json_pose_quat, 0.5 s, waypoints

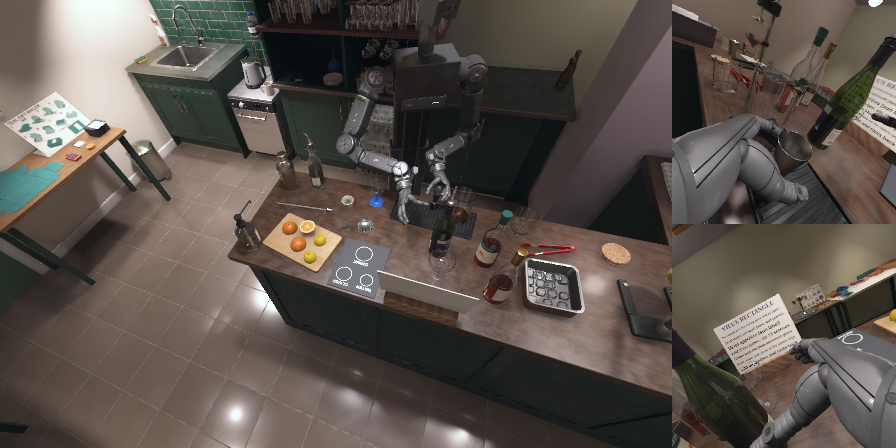R 647 -94 171, 70 62 -36, 67 -74 2, 81, tips 13 -22 96, 18 101 97, 4 102 98, -10 103 95, -24 99 77. L 483 17 87, 69 -57 -45, -61 -79 7, 58, tips 12 -4 105, 20 -75 105, 6 -75 105, -9 -34 55, -18 -33 50. Base. Camera 1430 -316 1141, -61 -8 -79, 0 99 -10
{"right": {"position": [0.647, -0.094, 0.171], "rotation": [0.195, -0.767, -0.302, -0.532], "gripper": 0.081, "thumb": [0.013, -0.022, 0.096], "index": [0.018, 0.101, 0.097], "middle": [0.004, 0.102, 0.098], "ring": [-0.010, 0.103, 0.095], "little": [-0.024, 0.099, 0.077]}, "left": {"position": [0.483, 0.017, 0.087], "rotation": [0.197, 0.811, -0.257, 0.487], "gripper": 0.058, "thumb": [0.012, -0.004, 0.105], "index": [0.020, -0.075, 0.105], "middle": [0.006, -0.075, 0.105], "ring": [-0.009, -0.034, 0.055], "little": [-0.018, -0.033, 0.050]}, "base": [0.000, 0.000, 0.000]}

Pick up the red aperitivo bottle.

{"right": {"position": [0.646, -0.094, 0.171], "rotation": [0.193, -0.767, -0.300, -0.532], "thumb": [0.013, -0.023, 0.096], "index": [0.018, 0.102, 0.096], "middle": [0.004, 0.102, 0.097], "little": [-0.023, 0.099, 0.077]}, "left": {"position": [0.436, 0.103, 0.148], "rotation": [0.195, 0.813, -0.258, 0.485], "gripper": 0.076, "thumb": [0.012, 0.005, 0.105], "index": [0.020, -0.084, 0.105], "middle": [0.006, -0.084, 0.105], "little": [-0.017, -0.033, 0.049]}}
